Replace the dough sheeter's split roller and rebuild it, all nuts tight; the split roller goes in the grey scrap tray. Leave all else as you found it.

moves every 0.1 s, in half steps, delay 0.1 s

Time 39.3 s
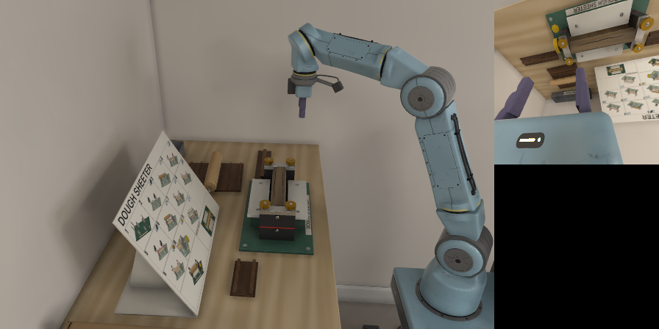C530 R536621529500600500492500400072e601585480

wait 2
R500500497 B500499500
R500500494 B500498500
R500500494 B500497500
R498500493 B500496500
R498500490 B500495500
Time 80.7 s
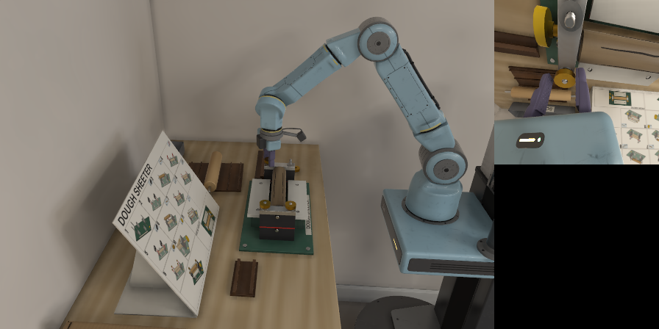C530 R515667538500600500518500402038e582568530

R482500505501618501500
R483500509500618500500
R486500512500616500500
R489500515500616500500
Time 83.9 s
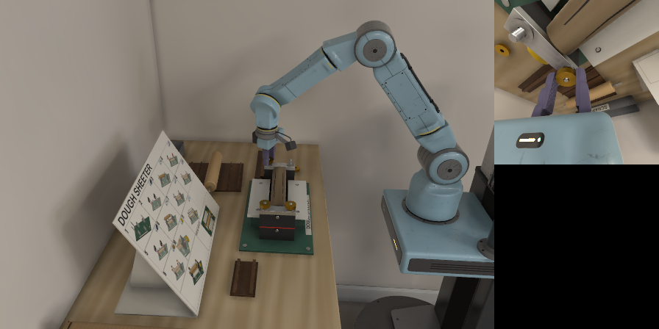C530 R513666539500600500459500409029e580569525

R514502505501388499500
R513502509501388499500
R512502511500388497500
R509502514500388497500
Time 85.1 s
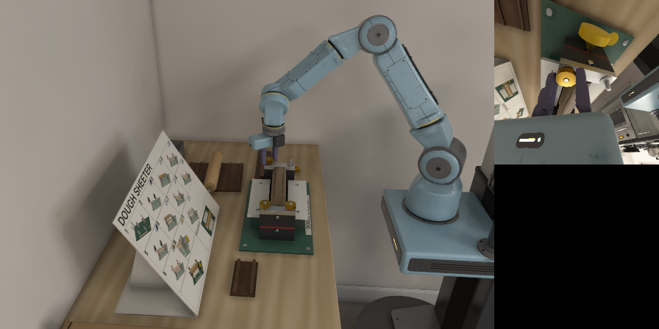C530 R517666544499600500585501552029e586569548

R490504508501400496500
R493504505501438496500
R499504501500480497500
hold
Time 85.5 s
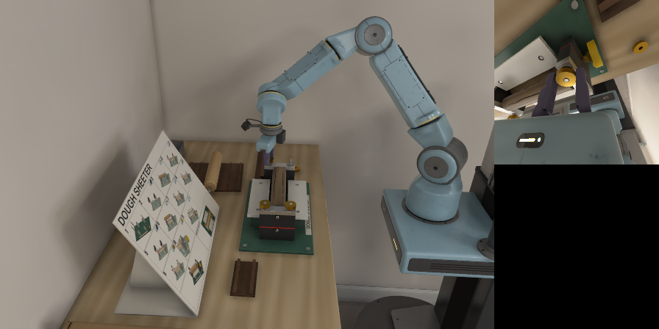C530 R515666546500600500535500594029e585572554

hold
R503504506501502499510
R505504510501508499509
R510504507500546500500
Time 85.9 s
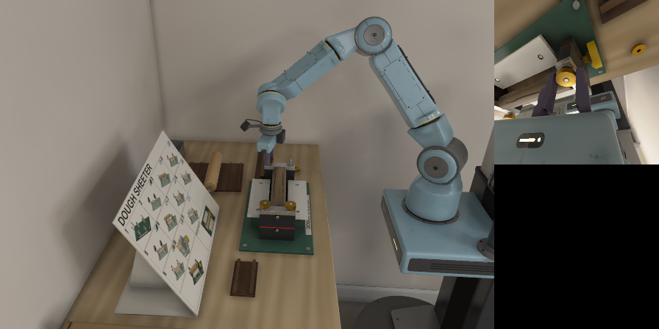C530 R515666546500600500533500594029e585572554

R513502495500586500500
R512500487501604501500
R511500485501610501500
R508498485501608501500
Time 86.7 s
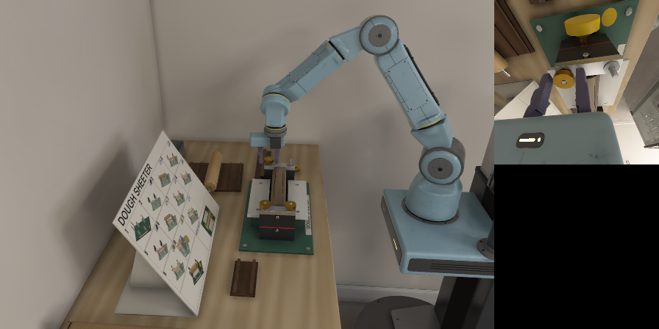C530 R519666542500600500599500487038e586567541

R489498485500604503500
R487498488500608500500
R485500489500610500500
R484502494500610500500
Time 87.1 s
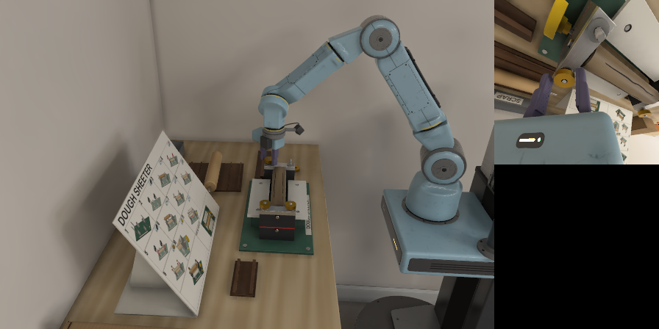C530 R517666539500600500558500419038e584567534

R483500498501614501500
R482500499501616501500
R483500504500618500500
R483500509500616500500
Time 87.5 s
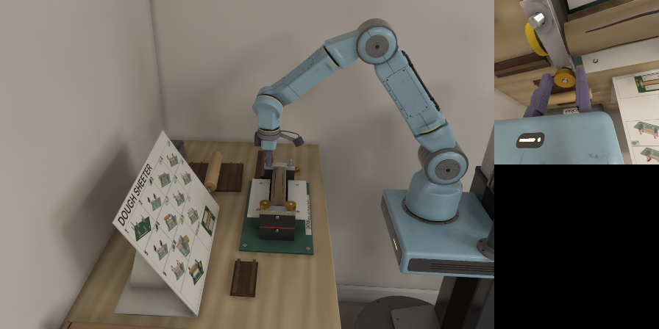C530 R513666538500600500476500403038e580568526

R485500513500616500500
R489500515500616500500
R494500516501618501500
R496500516501616501500
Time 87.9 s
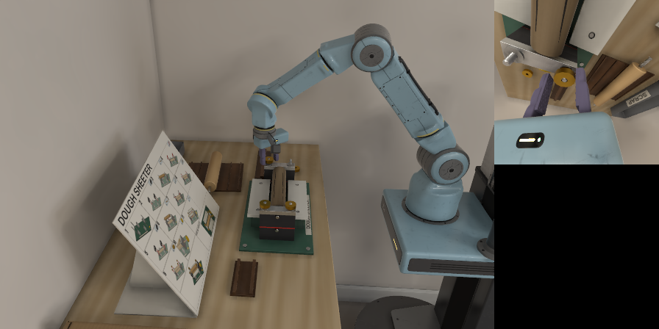C530 R510666541500600500409500458038e577571520

R501500517500618500500
R504500520500620500500
R509500517500616500500
R513500512500616500500
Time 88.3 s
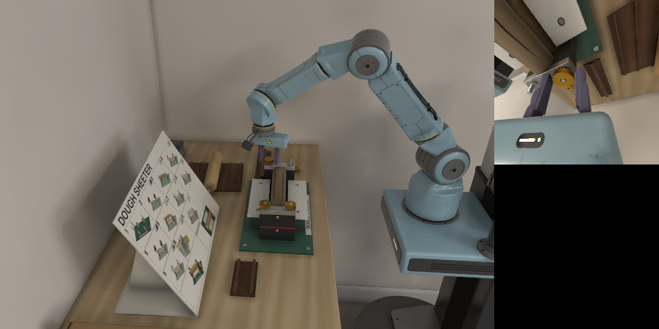C530 R510666545500600501411500545038e574573513

R515500511500618500500
R516500506500618500500
R517500502500616500500
R518500498500610500481
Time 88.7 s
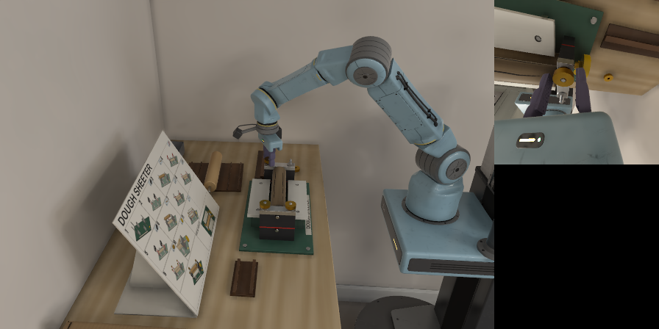C530 R513666547501600500480500598038e572576505

R510500495501572501500
R500500492501520501500
R494502495500458500500
R490502499500408500500
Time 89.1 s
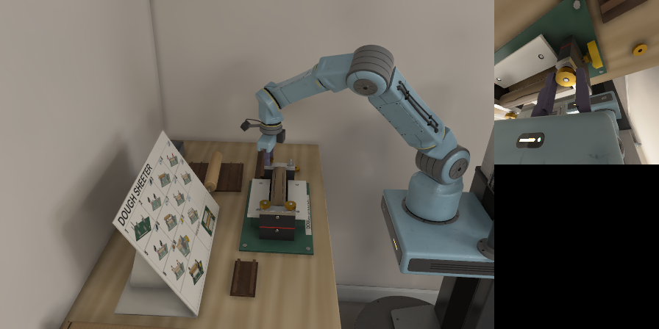C530 R516666546500600500532500595029e572578498

R486502498500384500500
R487502496500380500500
R488502492500378500500
R492502490501380499500
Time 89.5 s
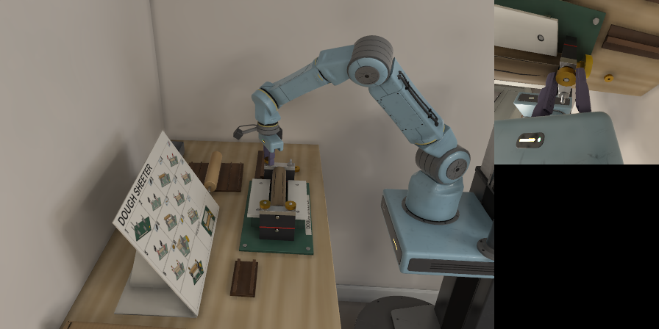C530 R513666546500600500457500590029e574574507

R494502489501382499500
R497502489499380499500
R501502487499380499500
R504502487501382499500
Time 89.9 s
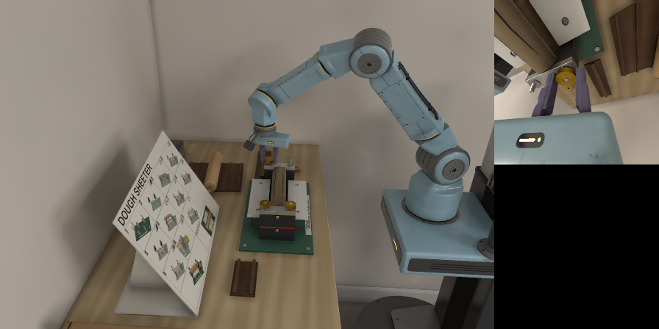C530 R511666543500600500402500521029e576572515

R507502490501382499500
R508502491499382499500
R511502494500380497500
R513502495501382499500
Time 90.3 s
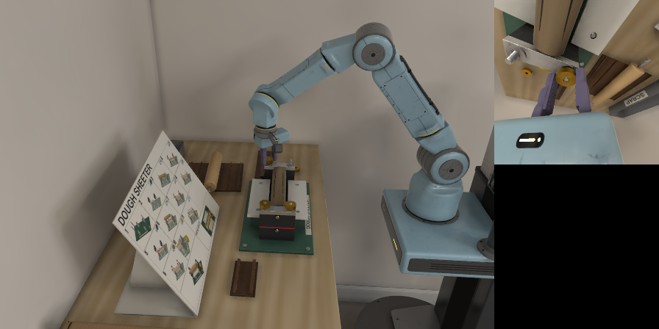C530 R511666540500600500422500437029e578570522

R514502499501382499500
R514502502501380499500
R514502505501384499500
R515502508501384499500
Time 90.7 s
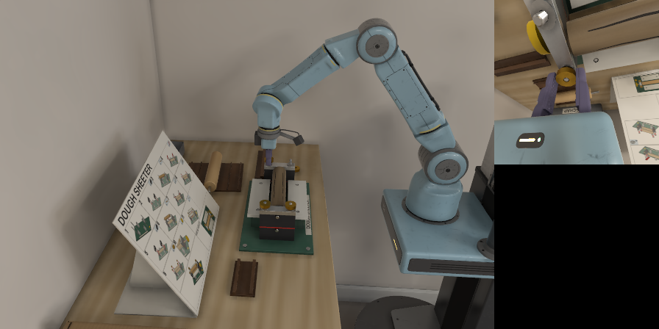C530 R514666539500600500500500400029e581568529

R512502511501388499500
R510504512501386499500
R508504515499388499500
R505504515499390499500
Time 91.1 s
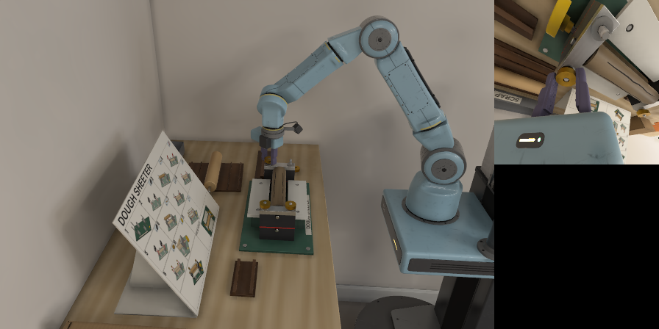C530 R517666540500600500576500435029e584567536

R502504515500390497500
R499504516500390497500
R496504516500392497500
R495502514500394497500
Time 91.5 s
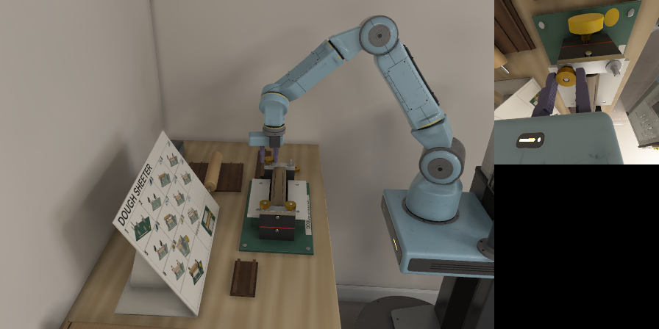C530 R518666543500600500599500512029e586568544

R494500513500390497500
R491496510500394497500
R490494508500400497500
R493492505500432497500
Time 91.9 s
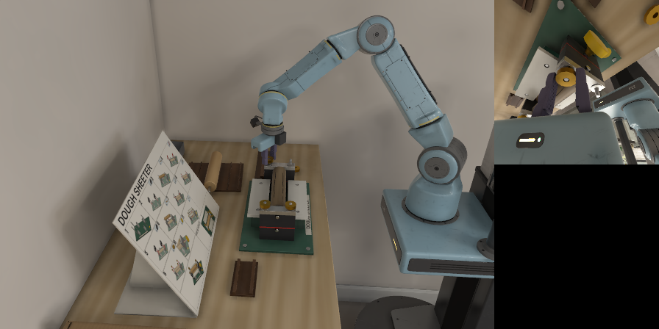C530 R516665545500600500560500580029e586570551

R497496503500472500500
hold
R500500500
R500498500500504500500
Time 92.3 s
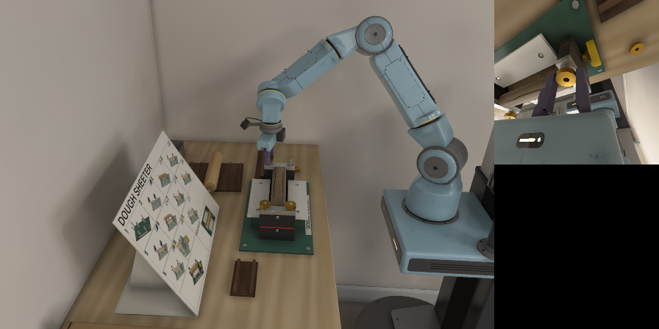C530 R516664546500600501533500594029e586571554

R504482498500536500500
R510460498500576500500
R516458509501596501500
R522472523501604501500
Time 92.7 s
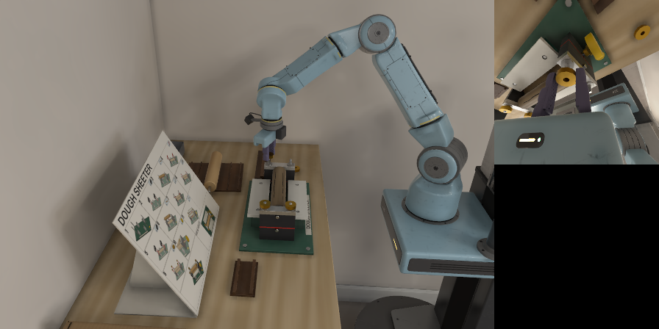C530 R516660546500600500558500581029e588569551

R526486537500606503500
R530494547500606503500
R529498551500606500500
R526500551500608500500
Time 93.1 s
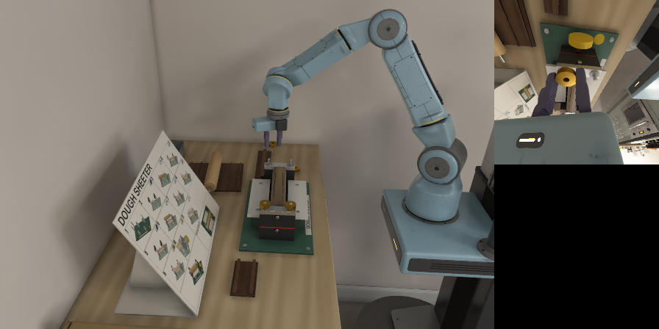C530 R522656553500600500599500515029e593564546

R522504550501606501500
R519508547501606501500
R515520546500608500500
R510534542500606500500
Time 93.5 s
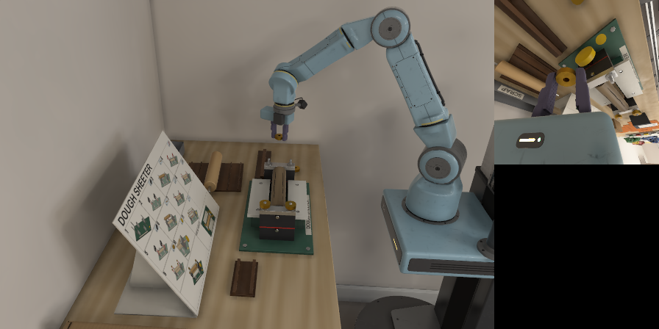C530 R527657564500600500578500438029e595563545

R506554535503604500500
R503574527503602500500
R498594517500594500500
R495600509500578500500
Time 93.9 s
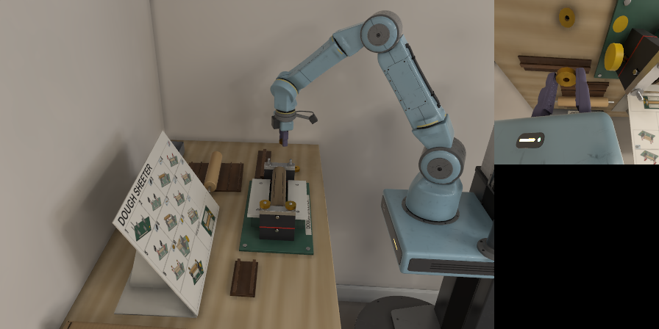C530 R529669572500600500510500400029e588567546

R493596505501566501500
R493580502501552501500
R497554500500532500500
R497530500500514500500
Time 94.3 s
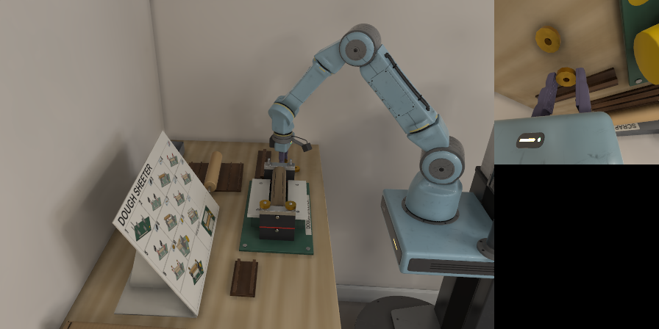C530 R527689573500600500460500408029e576576547

R500514500
R500510500
R500506500
hold
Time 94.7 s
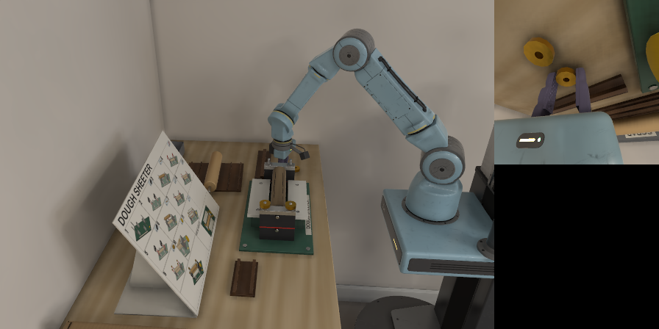C530 R527694574500600500454500411029e573579548

hold
R500502500500500500511
hold
hold
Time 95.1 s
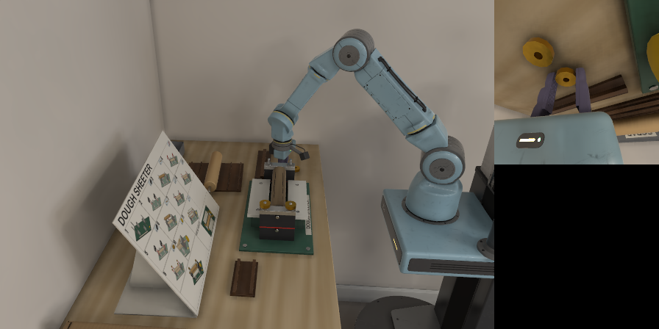C530 R527694574500600500454500411033e573579548

hold
hold
hold
R494464497500520500500
R490426496500544500500
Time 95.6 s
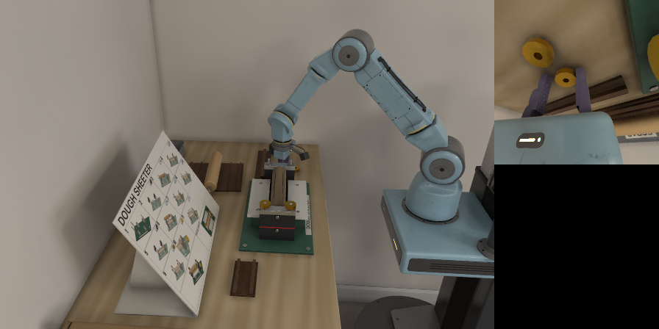C530 R527694574500600500452500412040e573579548

R489404501500570500500
R489398506500592500500
R489392503500604500500
R490402491500604500503
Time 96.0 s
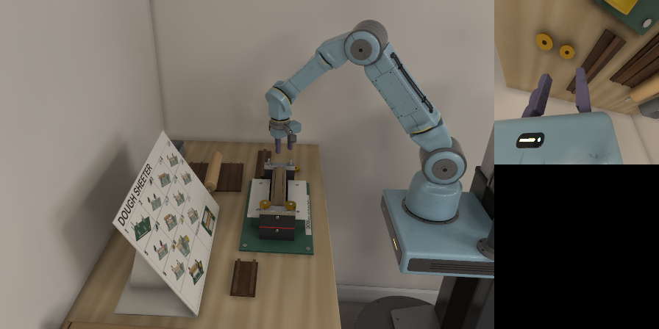C530 R525672574500600500411500454040e578572538

R484428461500602500500
R481454431500594500500
R480476412500582500500
R482494405500570500500
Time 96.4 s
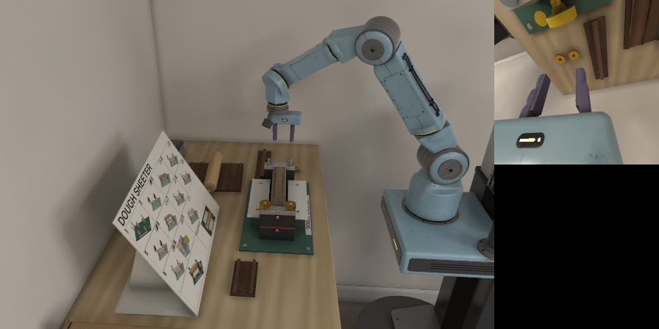C530 R521658563500600500403500525043e582567525

R480500400500566500500
R481500399500564500500
R484502402500564500500
R486502400500564500500
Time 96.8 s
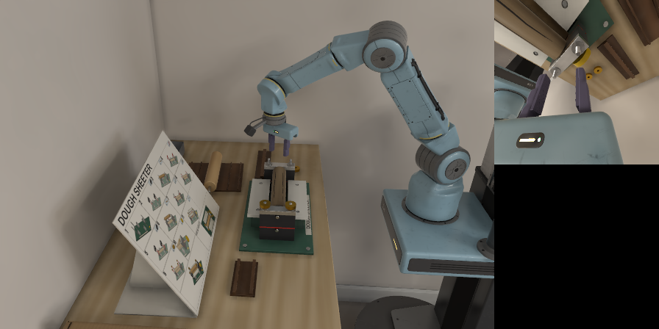C530 R517657541500600501427500569043e582567511

R486500397500564500500
R486500397500564500500
R485502394500564500500
R487500396499564501500
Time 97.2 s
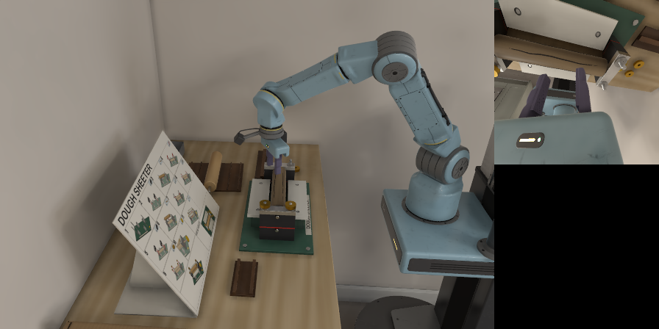C530 R514657518500600501469500595043e583570495

R488500394499564501500
R488502394500564500500
R492512408500564500500
R495520431500560500500e504548422
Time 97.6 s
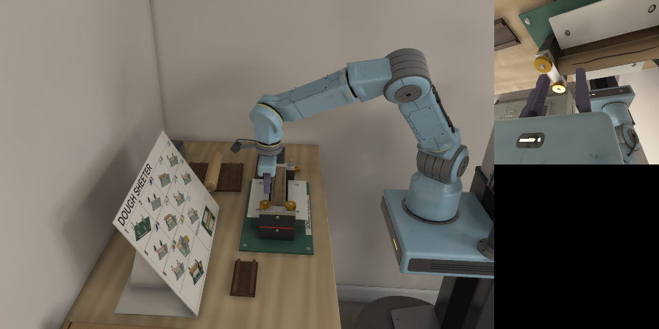C530 R512658495500600500517500598043e585575478

R497514462500538500500e500540443
R499506486500512500500
hold
hold
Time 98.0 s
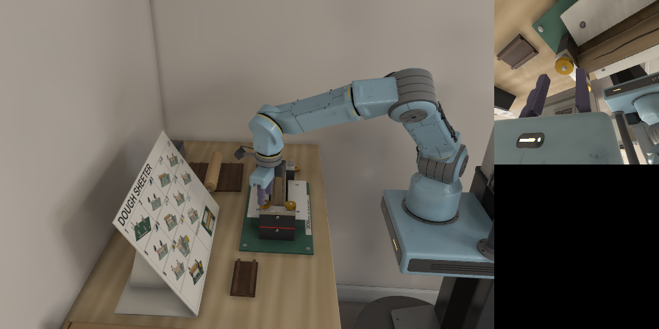C530 R511660488500600500540500592043e586582467

R497524500500500500497e492518485
R497542500e485534472
R497534497e489526479
R499514499500500500479e495512490
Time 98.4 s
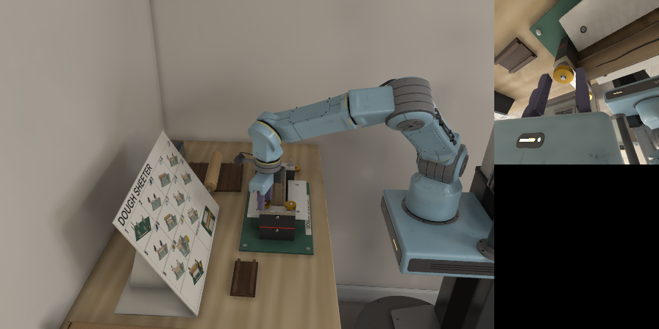C530 R511666488500600500540499592040e585586464

R498502496
R495502490500492500500
R494502500500452500500
R490502502500410500500
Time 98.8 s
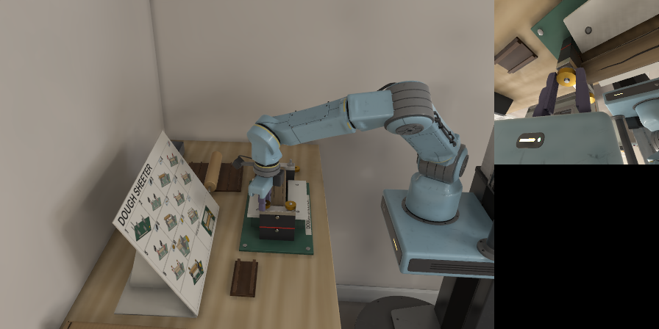C530 R510667487500600500534500594028e584588463

R487502502500390500500
R487502499500388500500
R489502498500390500500
R490502496500390500500
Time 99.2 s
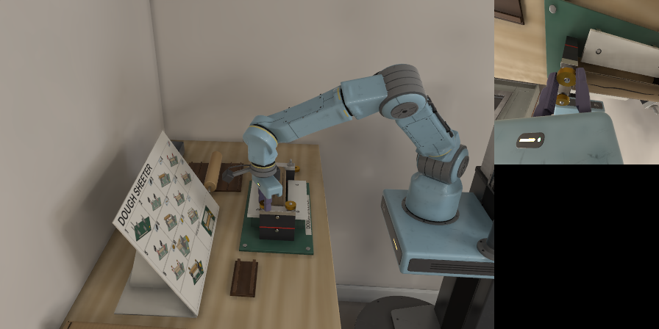C530 R507667486500600500455500589027e582582473

R493502493500386500500
R494502492500388500500
R497502492500390500500
R498502493500388500500
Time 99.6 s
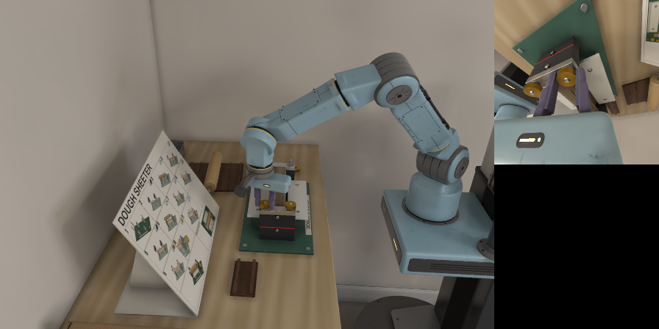C530 R506667484500600500403500525027e579578481

R501502493500388500500
R504502493500386500500
R505502494500388500500
R507502495500390500500
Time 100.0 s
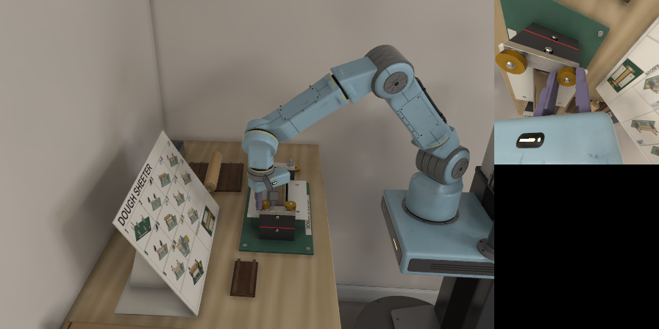C530 R506667481500600500418500443027e578576489

R508502500500390500500
R510502501500388500500
R510502504500388500500
R510502507501390499500
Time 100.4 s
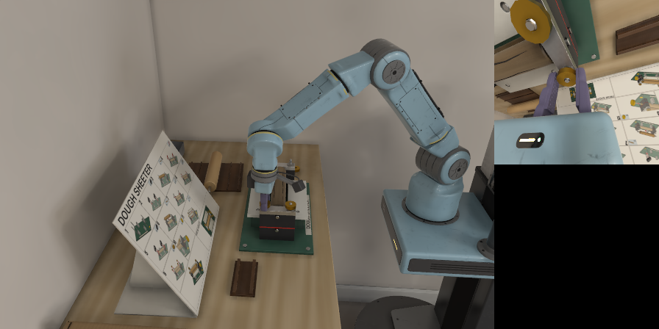C530 R509667480500600500488500401027e578574496

R509502508501388499500
R509502511500388500500
R508504512500386500500
R506504514500388500500
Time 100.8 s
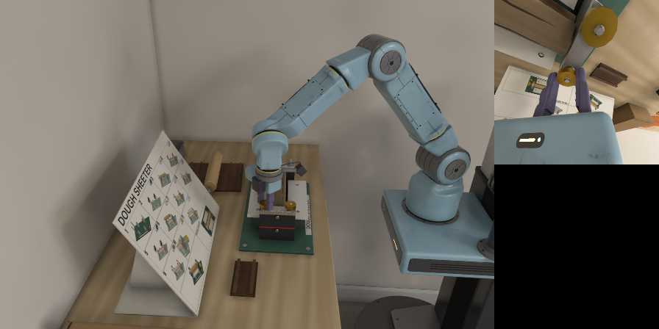C530 R512666481500600500566500425027e577572504

R502504515501388499500
R501504517501388499500
R498504517500390497500
R496504516500390497500
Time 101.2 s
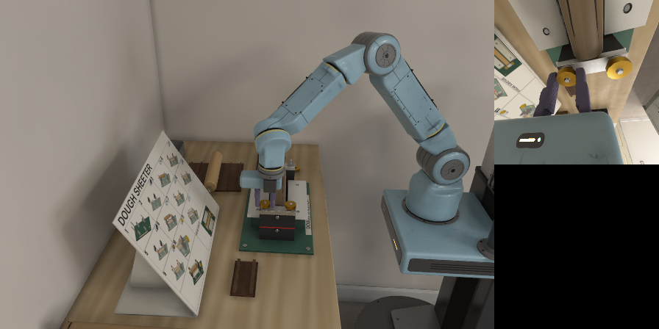C530 R513666483499600500600501500027e576572512

R495504514500392497500
R492504515500394497500
R491504513503394497500
R491504510503396497500
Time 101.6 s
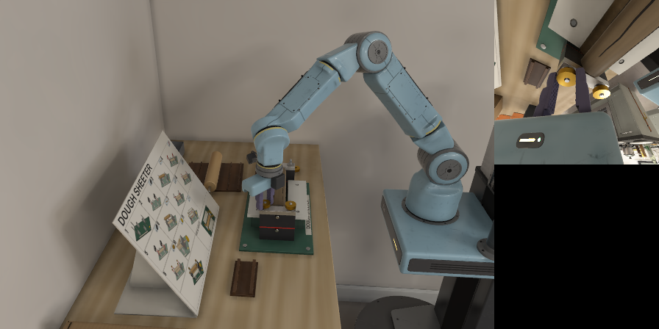C530 R511666486499600499568501574027e574573520

R488506508503396497500
R489506506503394497500
R490506505501422499500
R496506504501466499500
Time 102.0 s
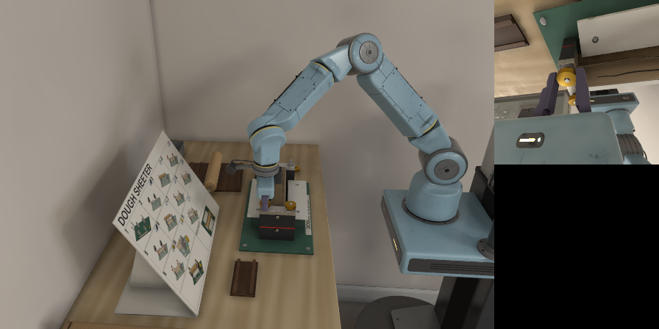C530 R509666486499600499497501600027e571576526

hold
hold
R499506510501500499511
R501506514501508499500
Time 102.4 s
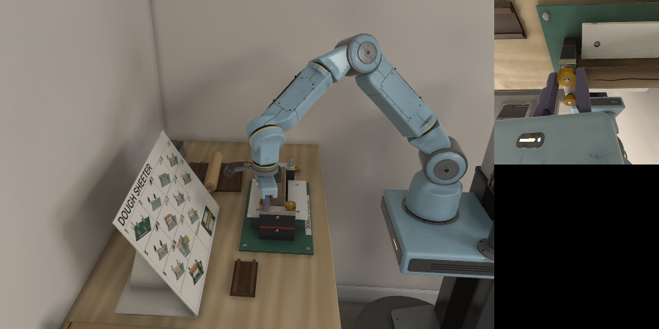C530 R509666487499600499489500599028e570577527

R506502508501544499500
R514498499500582500500
R515500495501600501500
R515500495501602501500
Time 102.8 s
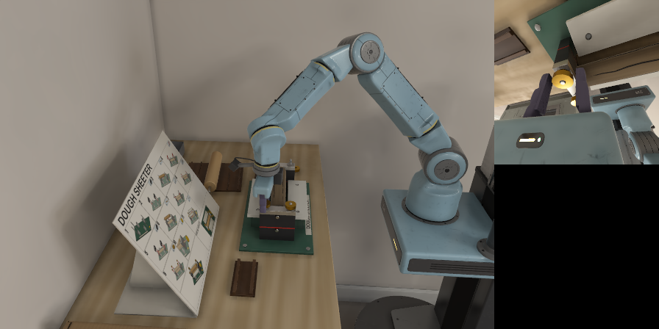C530 R510667488500600500530500595038e571576526

R514500491500604503500
R511498488500606503500
R509500484500606500500
R505500483500608500500
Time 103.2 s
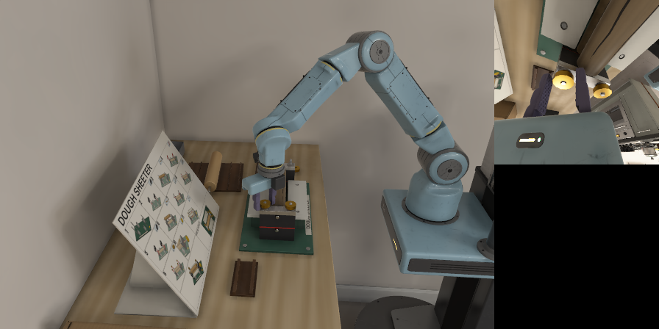C530 R513667486500600500589500545038e575572519

R502498483500606503500
R499500483500610503500
R496500483500610500500
R492500485500612500500
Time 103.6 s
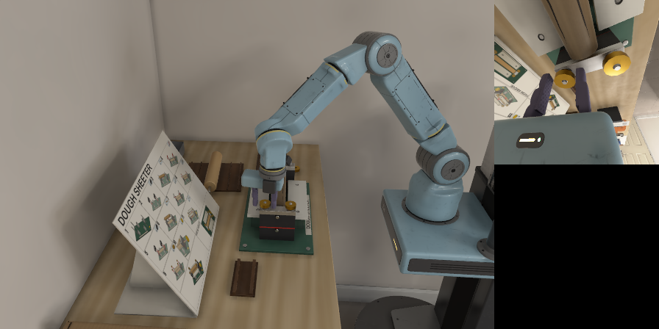C530 R513667482500600500593500464038e577571511

R488500486501610501500
R485500489501614501500
R483500492500614500500e501510457
R481500497500618500500
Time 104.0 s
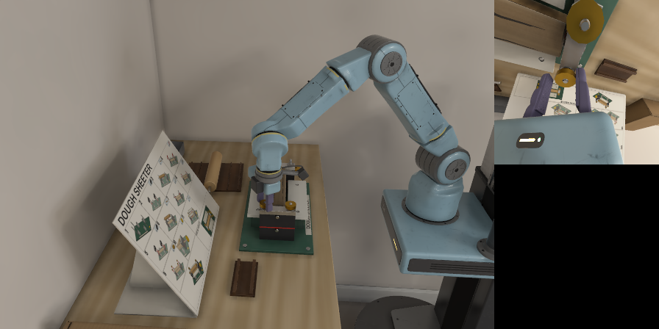C530 R511667480500600500535500406038e578572502

R482500499500620500500
R483500504500616500500
R485500508501616501500
R485500511501616501500
